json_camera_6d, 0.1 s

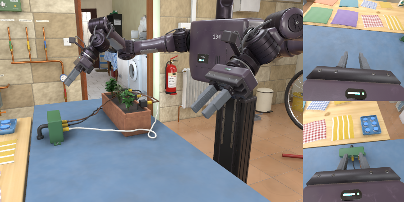R -341 -78 968, -61 79 -6, -40 -24 89, 34. L 115 19 541, -70 70 -13, -41 -24 88, 34. Base. Camera 1222, 0 -96 -27
{"right": {"position": [-0.341, -0.078, 0.968], "rotation": [-0.684, -0.567, -0.459, -0.396, -0.240, 0.886], "gripper": 0.034}, "left": {"position": [0.115, 0.019, 0.541], "rotation": [-0.591, -0.667, -0.454, -0.405, -0.241, 0.882], "gripper": 0.034}, "base": [0.000, 0.000, 0.000]}

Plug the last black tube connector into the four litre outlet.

{"done": true}
